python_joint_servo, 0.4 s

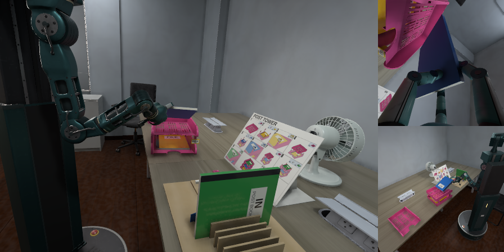R joints -35 0 124 42 -93 -58, 260 384 1018, -23 97 -1, -14 -3 99, 32, tips 0 -4 148, 31 18 156, -29 17 156. Torso joints 679. Base. Camera 783 -418 1211, -42 87 -27, 89 45 7
arm.servo_j([-0.611, 0.005, 2.161, 0.741, -1.628, -1.008])
arm.gripper.move(0.032)
arm.move_thumb(0.000, -0.004, 0.148)
arm.move_index(0.031, 0.018, 0.156)
arm.move_middle(-0.029, 0.017, 0.156)
torso.move(0.679)
base.move(0.000, 0.000, 0.000)

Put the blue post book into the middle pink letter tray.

arm.servo_j([-0.622, -0.014, 2.119, 0.741, -1.576, -1.063])
arm.gripper.move(0.017)
arm.move_thumb(0.000, 0.016, 0.135)
arm.move_index(0.020, 0.011, 0.153)
arm.move_middle(-0.019, 0.011, 0.153)
